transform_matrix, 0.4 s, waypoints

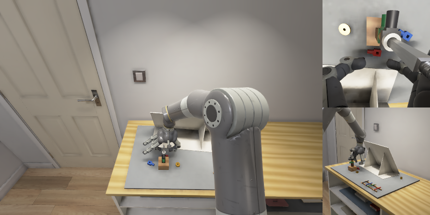R 537 228 875, -6 9 -99, -15 98 9, 43, tips 0 -34 158, 30 119 162, 0 32 160, -30 124 157. Base. Camera 27 170 1574, 80 12 -59, 16 -99 0
matrix: -0.987 -0.148 -0.062 0.537 -0.153 0.984 0.085 0.228 0.048 0.094 -0.994 0.875; gripper: 0.043; thumb: 0.000 -0.034 0.158; index: 0.030 0.119 0.162; middle: 0.000 0.032 0.160; ring: -0.030 0.124 0.157
base: 0.000 0.000 0.000

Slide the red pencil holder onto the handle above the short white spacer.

matrix: -0.987 -0.148 -0.067 0.538 -0.155 0.983 0.101 0.229 0.051 0.110 -0.993 0.853; gripper: 0.044; index: 0.030 0.125 0.156
